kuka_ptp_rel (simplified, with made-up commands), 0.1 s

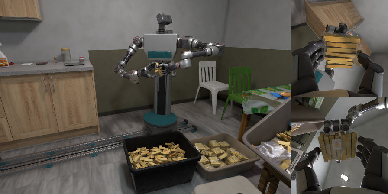R joints 31 30 -65 96 -18 38 16, 481 53 941, 0 97 26, -71 -18 68, 98, tips 0 -61 145, 23 55 147, 0 55 147, -23 54 147. L joints 77 58 -91 119 150 -29 148, 483 81 942, 0 -97 -26, 73 -18 66, 84, tips 0 54 145, 23 -47 146, 0 -48 146, -23 -49 146. Torso joints 646. Base. Camera 1946 387 1205, -91 -27 -33, -29 96 0

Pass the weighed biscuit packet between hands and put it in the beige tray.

R: PTP_REL {A1 -0.39, A2 0.88, A3 0.37, A4 0.07, A5 0.24, A6 0.88, A7 -0.17}
R: GRIP(118.1)
R: SET_thumb({thumb_x 0.0, thumb_y -2.2, thumb_z 0.0})
R: SET_index({index_x 0.0, index_y 2.5, index_z 0.1})
R: SET_middle({middle_x 0.0, middle_y 2.6, middle_z 0.1})
R: SET_ring({ring_x 0.0, ring_y 2.3, ring_z 0.1})
L: PTP_REL {A1 0.03, A2 1.27, A3 0.49, A4 -0.18, A5 0.30, A6 -1.53, A7 -0.11}
L: GRIP(68.9)
